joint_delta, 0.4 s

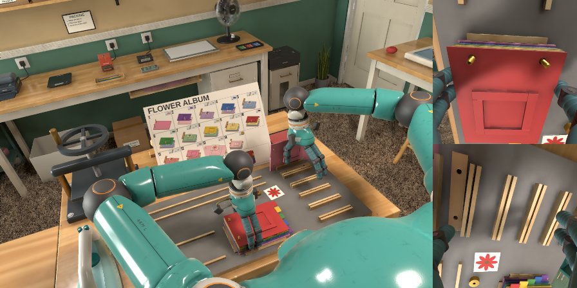R joints 92 58 -73 88 -80 98 34, 482 -212 965, -19 -6 -98, -94 -29 20, 120, tips 0 -69 145, 12 67 147, -12 68 147. L joints 97 47 -79 118 -91 81 91, 371 49 930, 2 -4 -100, 100 -1 2, 111, tips 0 66 146, 12 -62 147, -12 -62 147. Torso joints 470. Base. Camera -157 262 1638, 78 -23 -59, -35 -93 -10

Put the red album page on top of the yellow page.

R500500500500500500500499t500500501i500500500m500500500 L499500500499500499498508t500505500i500495500m500495500 B500500500
